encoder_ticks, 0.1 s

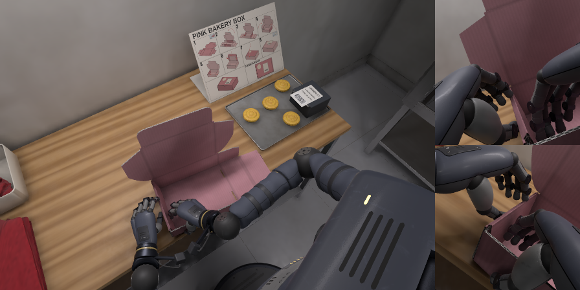R joints 50 15 -95 110 -1 -73 96, 422 117 836, 15 32 -94, 95 21 23, 52, tips 15 13 124, 20 80 125, 4 80 125, -13 77 122, -28 79 109. L joints -12 34 -17 116 19 -10 27, 490 153 874, 56 -48 -67, -73 9 -67, 34, tips 12 -23 124, 21 -75 126, 4 -69 125, -13 -65 122, -28 -67 109. Torso joints 713. Base. Camera 132 154 1728, 45 -29 -84, -54 -84 0
2620,2216,970,3296,2032,1218,3145,52,15,13,124,20,80,125,4,80,125,-13,77,122,-28,79,109,1911,2434,1854,3367,2261,1939,2350,34,12,-23,124,21,-75,126,4,-69,125,-13,-65,122,-28,-67,109,713,0,0,2048

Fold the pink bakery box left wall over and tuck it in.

2621,2212,971,3289,2034,1226,3142,30,16,26,123,21,74,125,4,79,125,-13,76,122,-28,78,109,1964,2506,1803,3373,2291,1883,2353,33,16,-21,124,21,-69,125,4,-70,124,-13,-65,122,-28,-68,109,713,0,0,2048
